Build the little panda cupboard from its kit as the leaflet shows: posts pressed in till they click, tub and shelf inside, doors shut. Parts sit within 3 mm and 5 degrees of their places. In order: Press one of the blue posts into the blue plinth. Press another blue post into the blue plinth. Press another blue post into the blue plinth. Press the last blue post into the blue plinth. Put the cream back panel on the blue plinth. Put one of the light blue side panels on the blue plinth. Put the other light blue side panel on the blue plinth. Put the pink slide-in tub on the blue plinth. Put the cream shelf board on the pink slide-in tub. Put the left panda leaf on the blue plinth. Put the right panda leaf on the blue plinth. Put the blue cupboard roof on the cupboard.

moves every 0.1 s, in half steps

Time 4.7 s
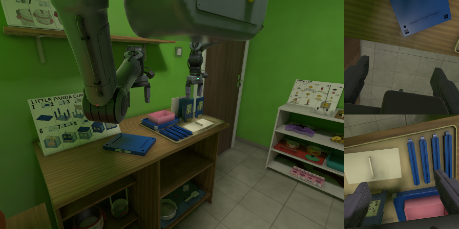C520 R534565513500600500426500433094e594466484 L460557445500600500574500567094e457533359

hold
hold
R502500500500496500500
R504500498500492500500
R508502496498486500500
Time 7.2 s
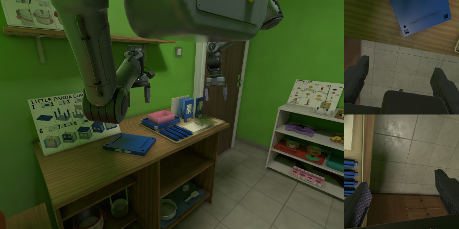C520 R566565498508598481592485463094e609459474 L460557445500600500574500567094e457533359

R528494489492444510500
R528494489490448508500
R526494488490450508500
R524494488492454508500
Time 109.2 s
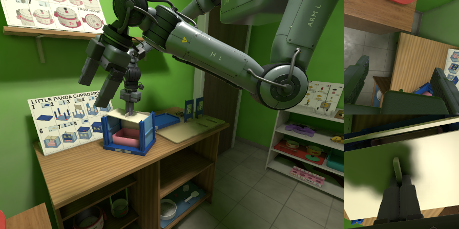C520 R443580472486599504595515473005e491473521 L449526356449586500437463568094e557517348

R500510500
R500510500
R500508500
R500508500
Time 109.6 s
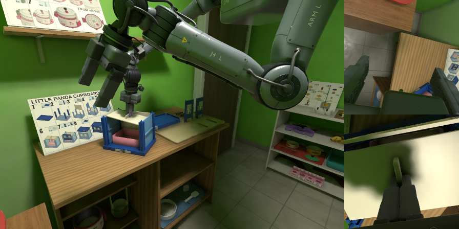C520 R443582472486599504595515473005e491474520 L449526356449586500437463568094e557517348

R500508500
hold
R500502500
R500500500
hold
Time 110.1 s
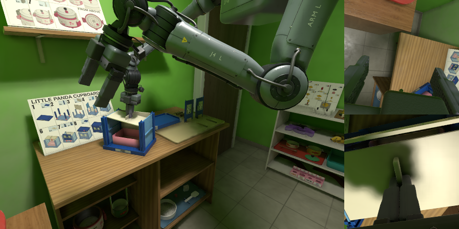C520 R443583472486599504595515473005e491474519 L449526356449586500437463568094e557517348

R500506500500500498500
R500528500498500490500
R500548500496500484500
R498554500496500482500
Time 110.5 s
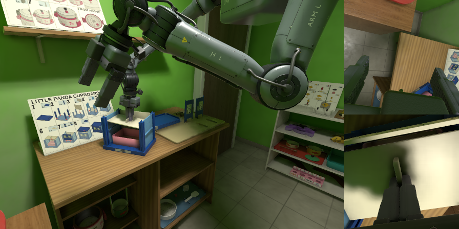C520 R443589472493600502596508473005e490477515 L449526356449586500437463568094e557517347

R498548500496500484500
R500534500
R502520502
R500508502
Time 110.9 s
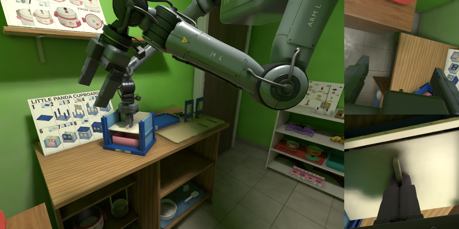C520 R443598472500600501596500473005e488482507 L449526356449586500437463568094e557517347

hold
R500500500500500500500
R500500500
R500500500500500500517
hold
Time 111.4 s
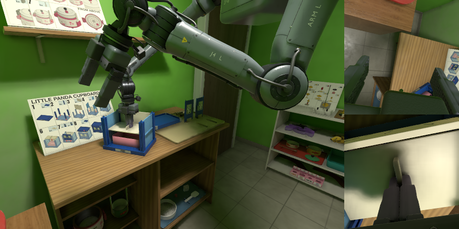C520 R442598472500600500596500473005e488482507 L449526356449586500437463568094e557517348

hold
hold
hold
hold
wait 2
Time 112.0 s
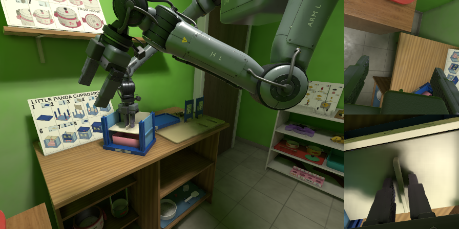C520 R443598472500600501596500473022e488482507 L449526356449586501437463568094e557517348

R500460500
R500420500
R496404504
R506410506
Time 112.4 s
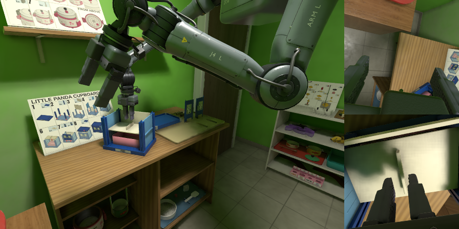C520 R442584472500600501596501473022e488475515 L449526356449586501437463568094e557517348

R537432531500502500500e521458564
R571456561500506498500e544458583
R591472578500512498500
R593480580500514500508
